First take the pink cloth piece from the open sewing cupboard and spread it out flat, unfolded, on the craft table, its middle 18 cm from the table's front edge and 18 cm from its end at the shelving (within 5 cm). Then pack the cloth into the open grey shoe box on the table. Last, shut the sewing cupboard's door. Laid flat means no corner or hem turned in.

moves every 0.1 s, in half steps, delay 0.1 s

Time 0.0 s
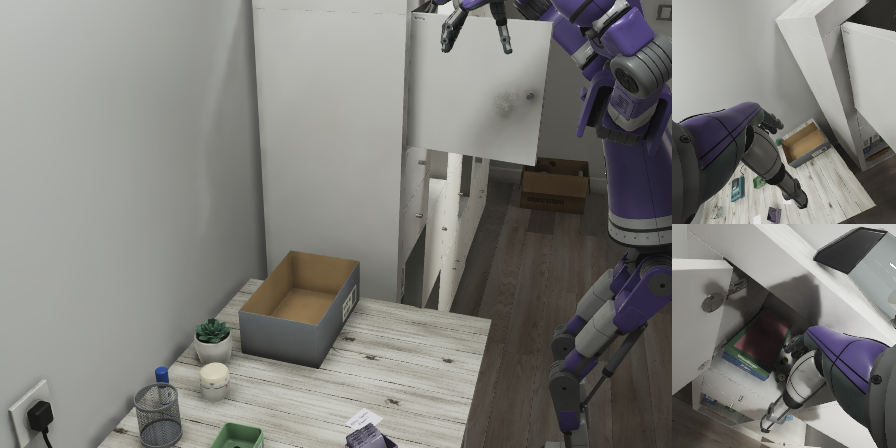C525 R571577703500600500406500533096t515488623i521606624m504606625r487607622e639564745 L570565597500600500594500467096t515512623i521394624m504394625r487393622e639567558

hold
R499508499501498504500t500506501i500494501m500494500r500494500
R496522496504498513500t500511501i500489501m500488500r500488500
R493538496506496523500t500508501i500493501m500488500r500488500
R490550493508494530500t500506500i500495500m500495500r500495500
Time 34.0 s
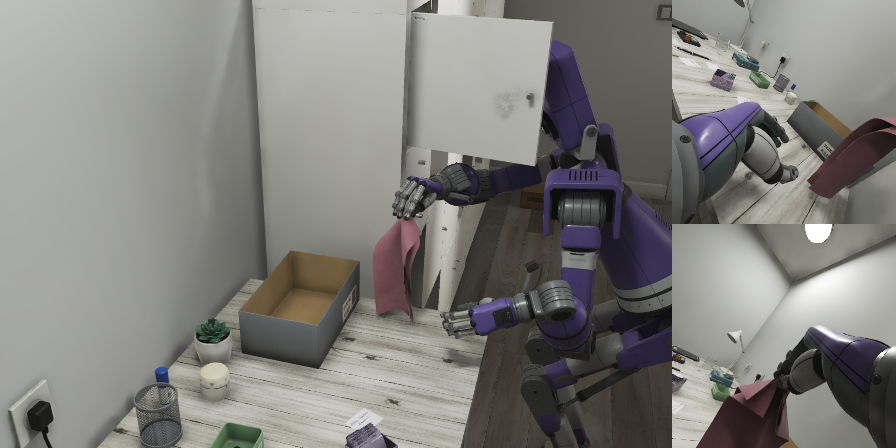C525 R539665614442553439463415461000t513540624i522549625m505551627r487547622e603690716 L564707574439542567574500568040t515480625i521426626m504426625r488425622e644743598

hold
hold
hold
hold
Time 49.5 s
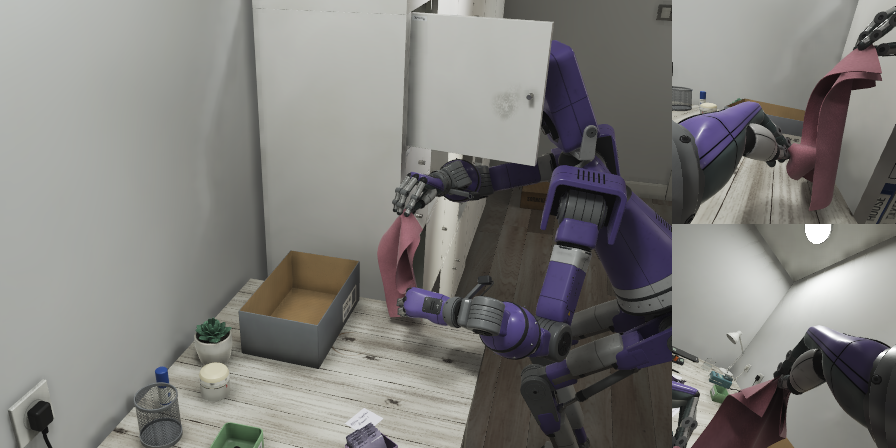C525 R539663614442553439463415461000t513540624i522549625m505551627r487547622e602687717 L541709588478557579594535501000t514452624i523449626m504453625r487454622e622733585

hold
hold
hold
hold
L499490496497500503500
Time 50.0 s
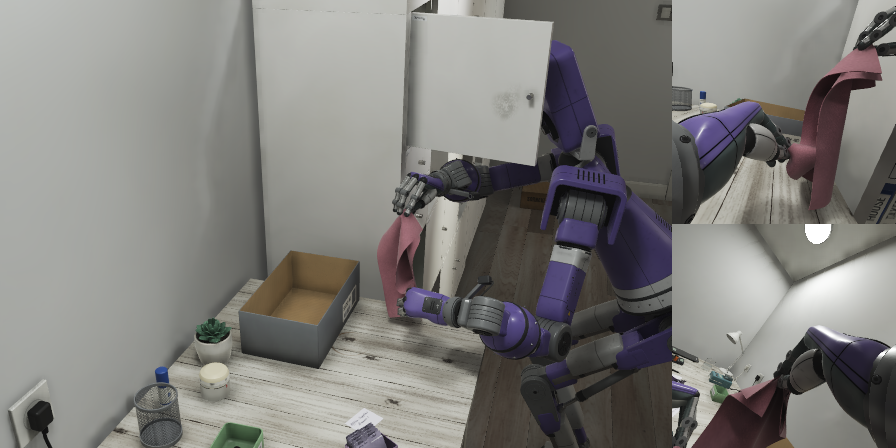C525 R539663614442553439463415461000t513540624i522549625m505551627r487547622e602687717 L541709588478557579594535501000t514452624i523449626m504453625r487454622e622733585

L497476492492498506500
L494454486483496509500
L494436480478494512500e477472472
L492422476473494516500
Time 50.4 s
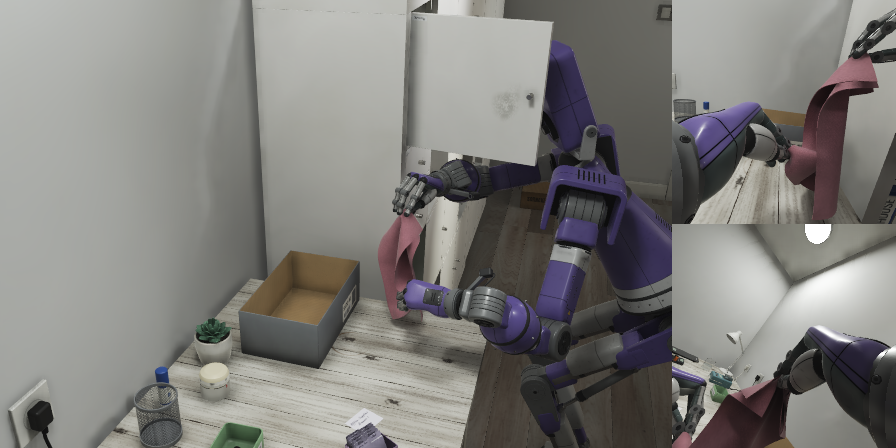C525 R539663614442553438463415461000t513540624i522549625m505551627r487547622e602687717 L540703586474563573592539500000t514452624i523449626m504453625r487454622e621731583

L491418475472494518500
L491418475469494518500
L491418475471494516500
L493418479471492516500
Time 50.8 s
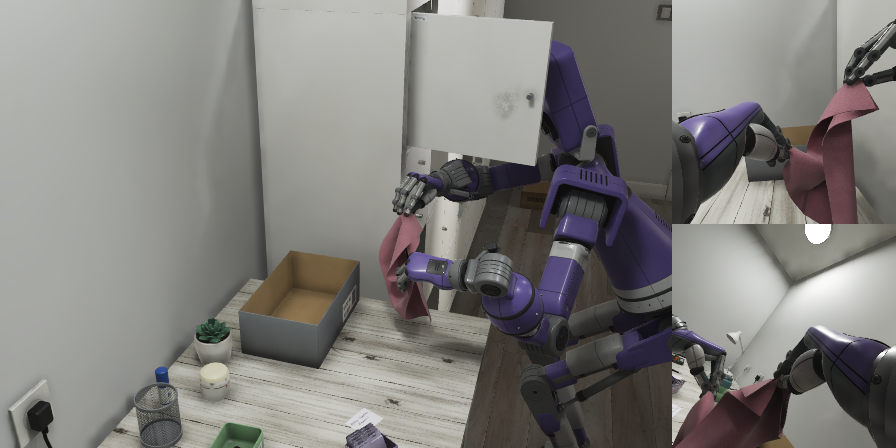C525 R539663614442553438463415461000t513540624i522549625m505551627r487547622e602687717 L538687580463572558587549494000t514451624i523449626m504453625r487454622e616723575

L494418486472492515500
L497420500475492509500
L499424513479490502500
L502424524480490498500
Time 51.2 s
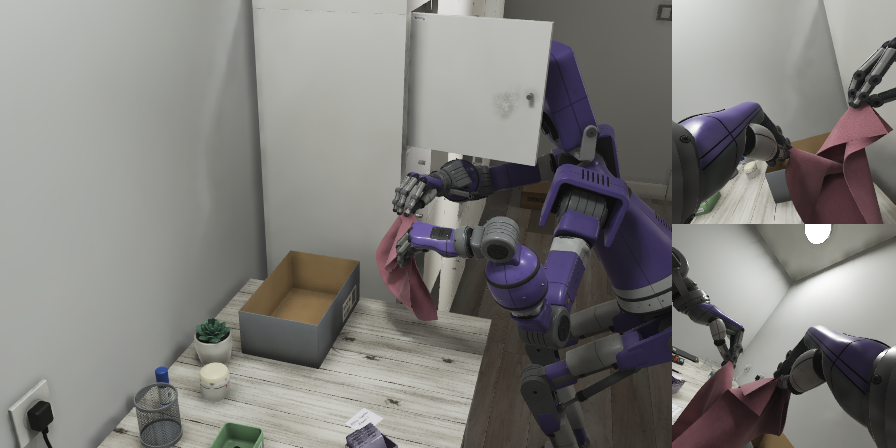C525 R539663614442553439463415461000t513540624i522549625m505551627r487547622e602687717 L536670578454579542583554489000t514451624i523449626m504453625r487454622e613712567

L505426530480490498500
L506426531482488496500
L506426531480488495500
L506428531480490495500
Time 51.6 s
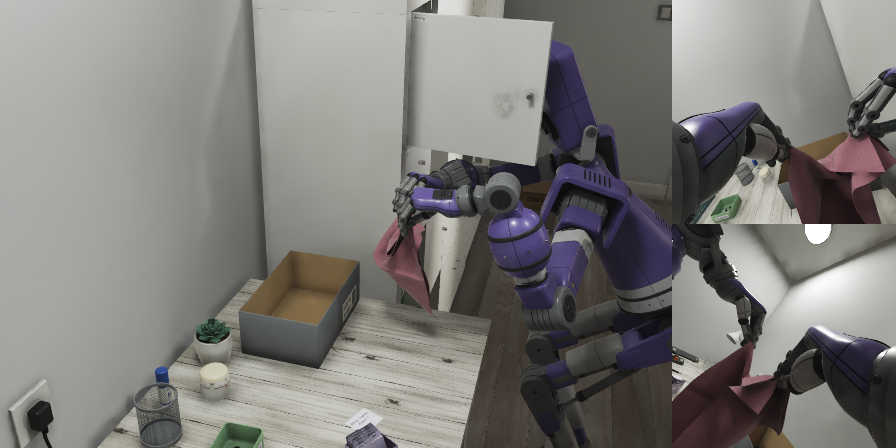C525 R539663614442553439463415461000t513540624i522549625m505551627r487547622e602687717 L537655583454585527586550489000t514451623i523449626m504453625r487454622e611696559

L505428530482490496500
L505430530483490498500
L503436528484490496500
L503450523489494497500
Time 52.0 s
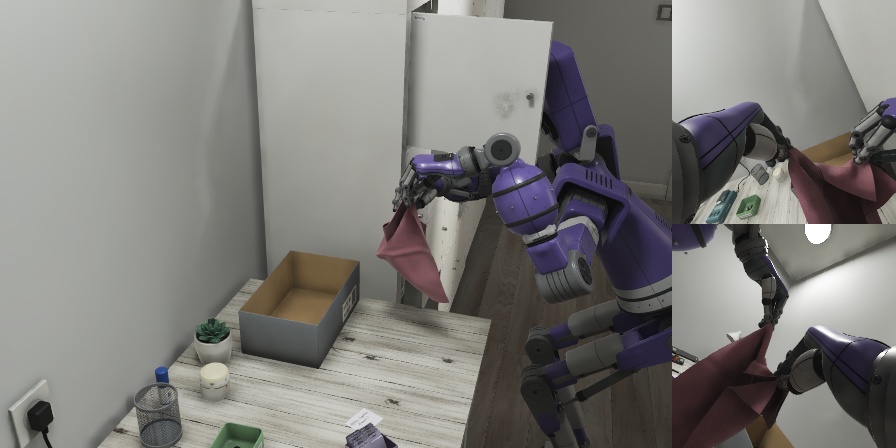C525 R539663614442553439463415461000t513540624i522549625m505551627r487547622e602687717 L538641589456589512588546488000t513450623i523449626m504452625r487454622e614673553

L502468513493496499500
L500486506497498500500
hold
hold
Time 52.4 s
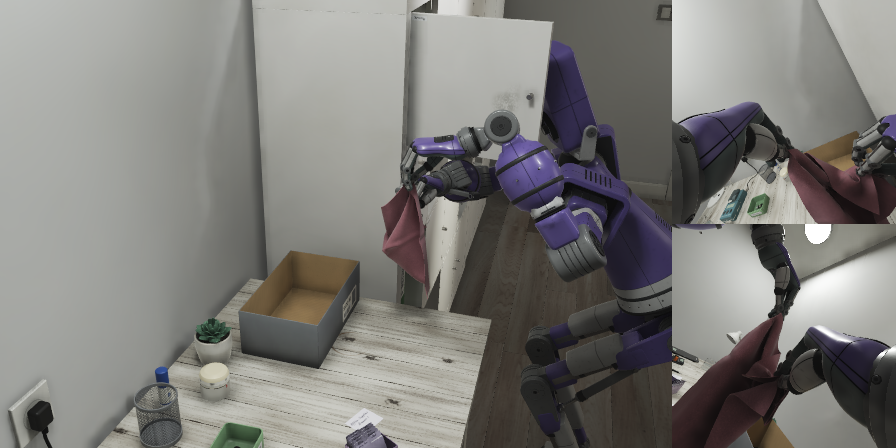C525 R539663614442553438463415461000t513540624i522549625m505551627r487547622e602687717 L538635591456590506589544489000t513450623i523449626m504453625r487454622e618659552

hold
hold
hold
hold
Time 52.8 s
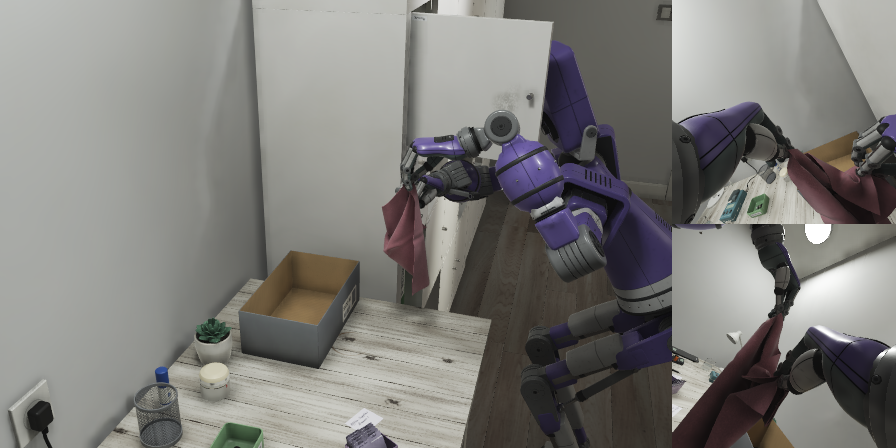C525 R540663614442553439463415461000t513540624i522549625m505551627r487547622e602687717 L538635591456590506589544489000t513450623i523449626m504453625r487454622e618659552

hold
hold
hold
hold
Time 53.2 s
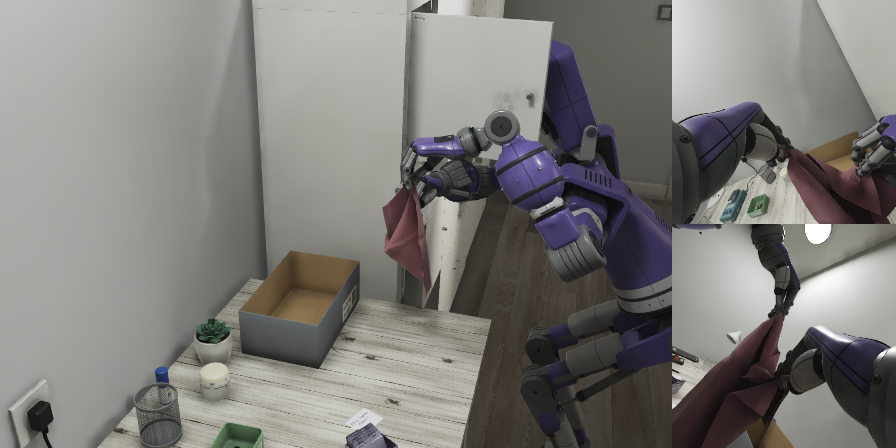C525 R539663614442553439463415461000t513540624i522549625m505551627r487547622e602687717 L538635591456590506589544489000t513450623i523449626m504453625r487454622e618659552

hold
hold
hold
hold
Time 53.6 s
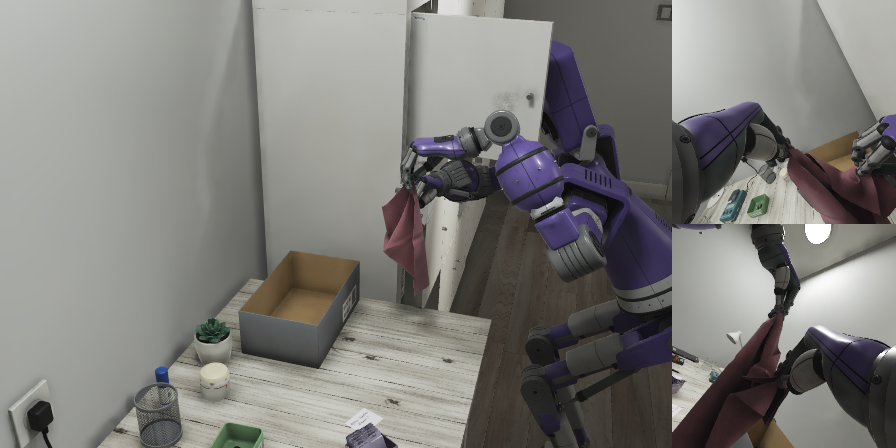C525 R539663614442553439463415461000t513540624i522549625m505551627r487547622e602687717 L538635591456590506589544489000t513450623i523449626m504453625r487454622e618659552

hold
hold
hold
hold
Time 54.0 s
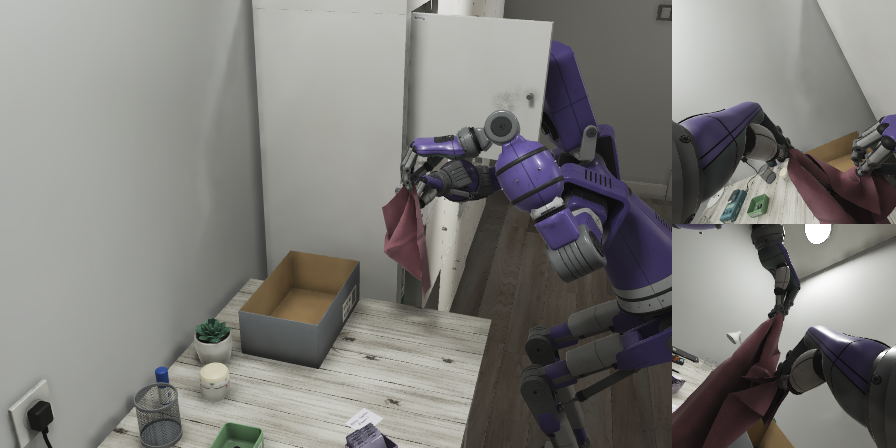C525 R539663614442553439463415461000t513540624i522549625m505551627r487547622e602687717 L538635591456590506589544489000t513450623i523449626m504453625r487454622e618659552

hold
hold
hold
hold
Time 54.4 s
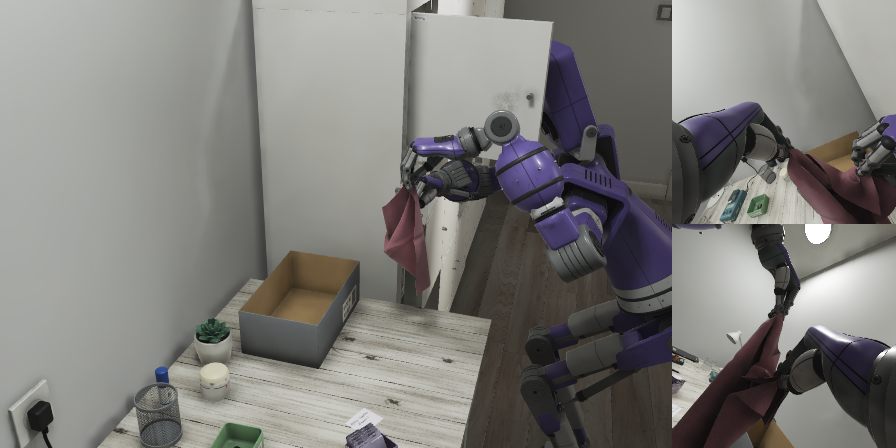C525 R539663614442553439463415461000t513540624i522549625m505551627r487547622e602687717 L538635591456590506589544489000t513450623i523449626m504453625r487454622e618659552

hold
hold
hold
hold
hold
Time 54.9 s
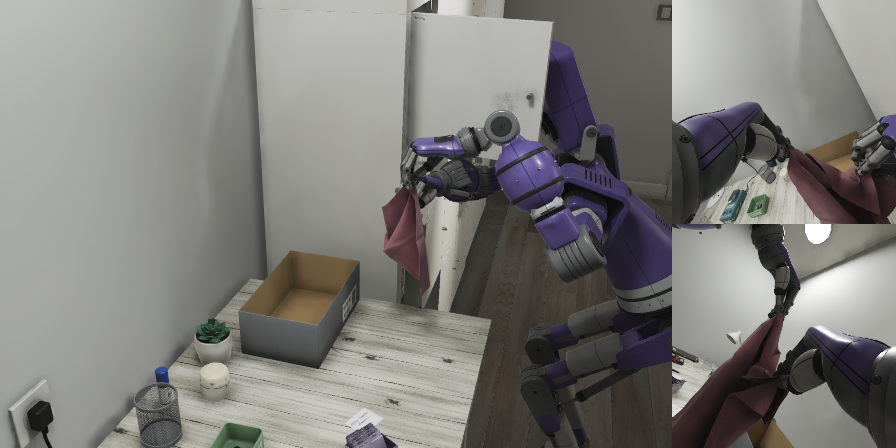C525 R540663614442553439463415461000t513540624i522549625m505551627r487547622e602687717 L538635591456590506589544489000t513450623i523449626m504453625r487454622e618659552

hold
hold
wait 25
R503518503500496500500
R507536507500492500500
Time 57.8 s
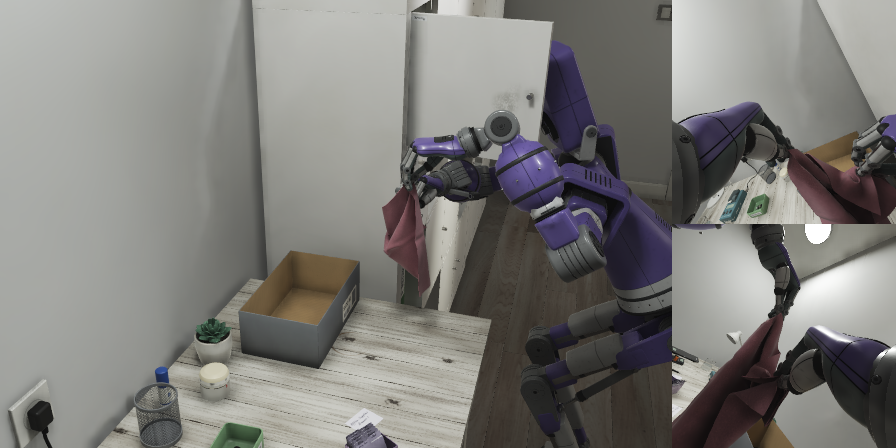C525 R540663614442553438463415461000t513540624i522549625m505551627r487547622e602687717 L538635591456590506589544489000t513450623i523449626m504453625r487454622e618659552

R512556514500490500500
R514566514500488500500
R516574515500486500500
R514568514500486500500
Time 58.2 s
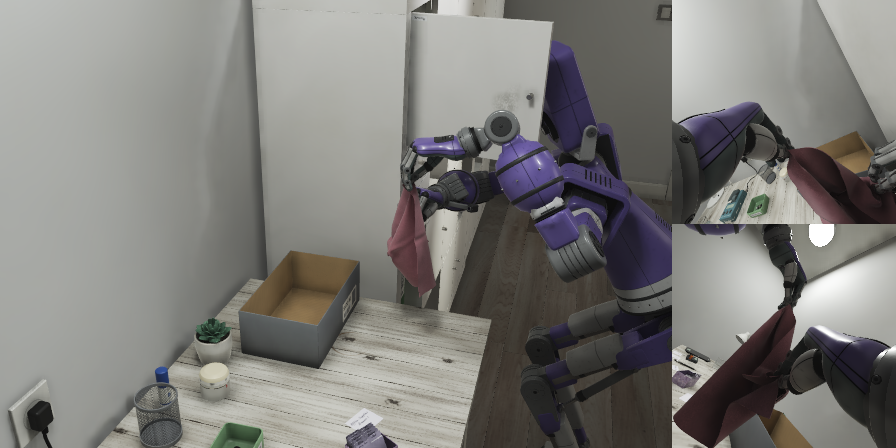C525 R542675616447553434467415459000t513540624i522549625m505551627r487547622e604693722 L538635591456590506589544489000t513450623i523449626m504453625r487454622e618659552

R512562514500488500500
R510546510500490500500
R506526506
R503510503
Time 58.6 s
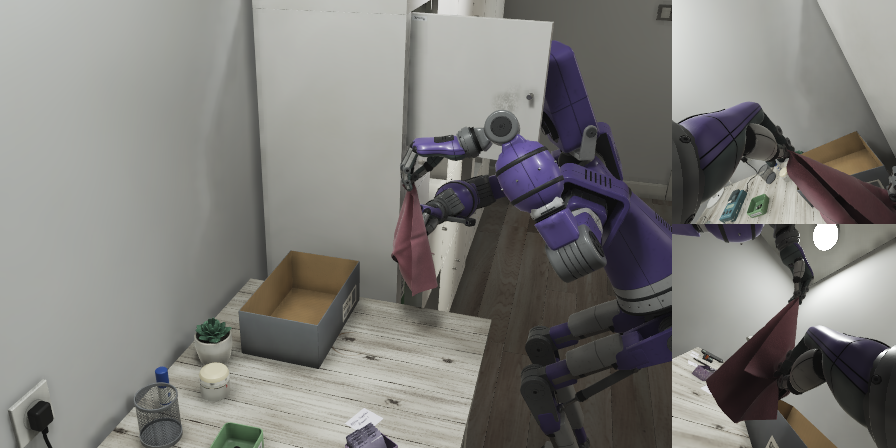C525 R545686618452553430470415456000t513540624i522549625m505551627r487547622e607699727 L538635591456590506589544489000t513450623i523449626m504453625r487454622e618659552

hold
hold
hold
hold
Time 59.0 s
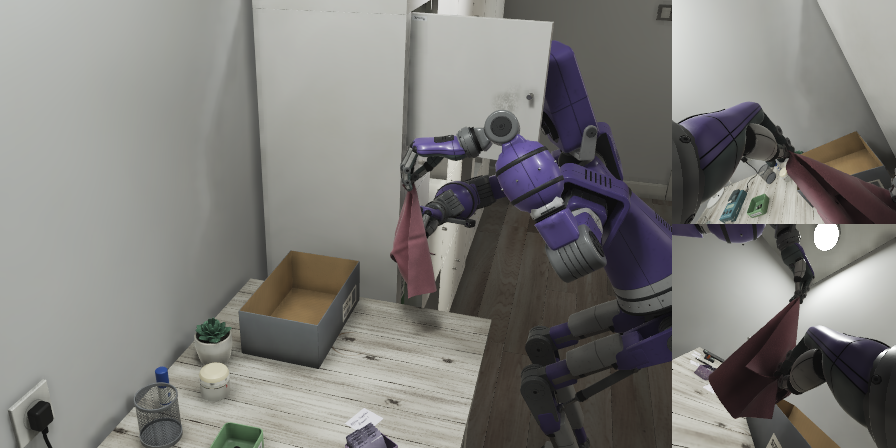C525 R545687618452553430470415456000t513540624i522549625m505551627r487547622e607699728 L538635591456590506589544489000t513450623i523449626m504453625r487454622e618659552

hold
hold
hold
hold
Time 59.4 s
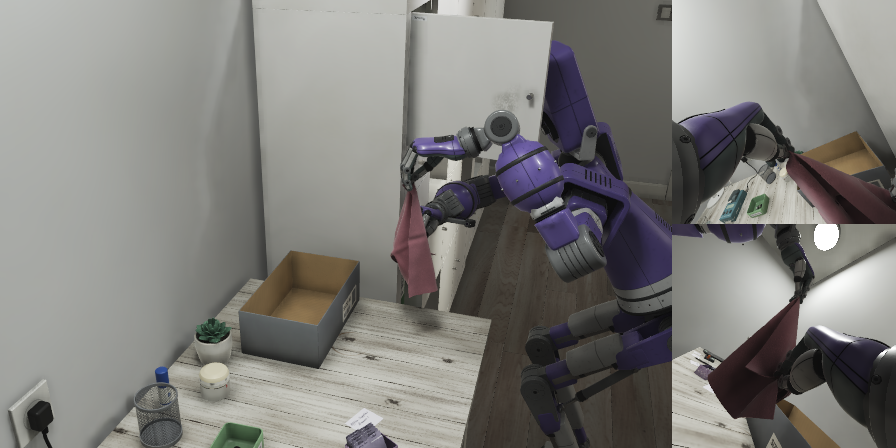C525 R545687618452553430470415456000t513540624i522549625m505551627r487547622e607699728 L538635591456590506589544489000t513450623i523449626m504453625r487454622e618659552

Rt506531485i497483492m500490494r500503500
R500502500t503507496i499504500m499507499r499515502
R501504501t502481500i500525502m500520500r499526502
R501506504t502472501i500526501m501530501r500526500
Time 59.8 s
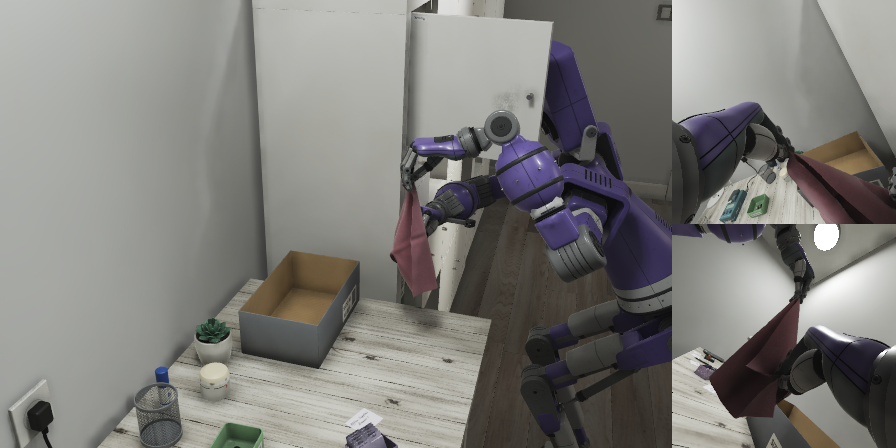C525 R545687618452553430470415456000t512541624i521552626m503554626r487556623e607699728 L538635591456590506589544489000t513450623i523449626m504453625r487454622e618659552

R504508507494502497500t502471501i499522499m501522499r501515498
R509510511490504493500t501486500i499512498r501508498
R515514520483508486500m500502498r500505499
R519514526476512482500t500501500i500502500
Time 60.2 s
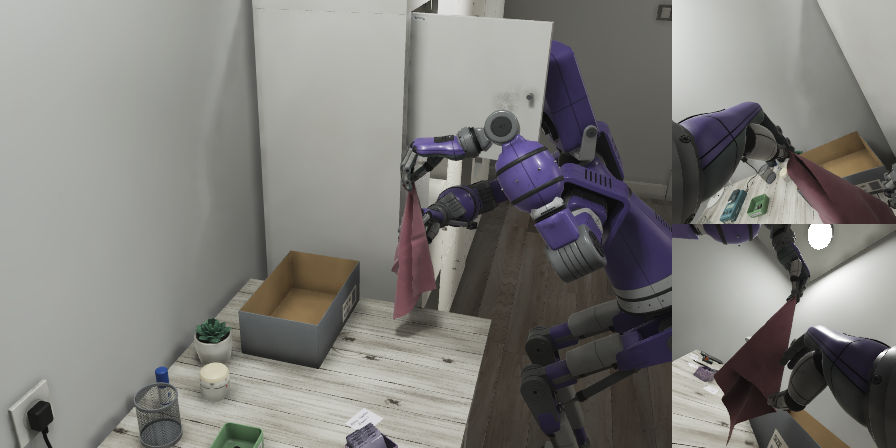C525 R546689620452551429466414461051t515513624i521578625m504580625r487577622e609704728 L538635591456590506589544489000t513450623i523449626m504453625r487454622e618659552

R523516531473514479500r500502500
R523518531471514478500
R523518531471514478500
R522518529471514478500e593584434
